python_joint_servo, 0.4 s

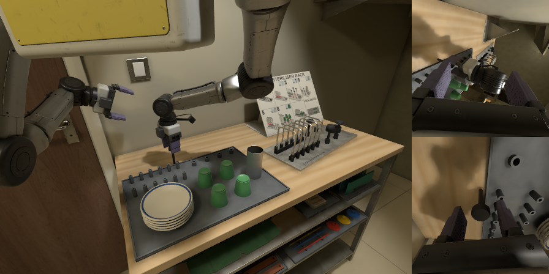R joints 46 3 -103 90 45 -78 -47, 289 91 90, 0 0 -100, -59 -81 0, 54. L joints -33 0 25 136 69 -72 21, 277 248 266, 65 -61 -45, 24 -39 89, 94. Torso joints 579. Base. Camera -347 -244 474, 86 25 -45, 25 -97 -6
right.servo_j([0.801, 0.053, -1.797, 1.565, 0.785, -1.364, -0.823])
right.gripper.move(0.054)
left.servo_j([-0.577, -0.002, 0.442, 2.375, 1.204, -1.264, 0.363])
left.gripper.move(0.094)
torso.move(0.579)
base.move(0.000, 0.000, 0.000)

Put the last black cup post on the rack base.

right.servo_j([0.781, 0.045, -1.808, 1.517, 0.771, -1.331, -0.839])
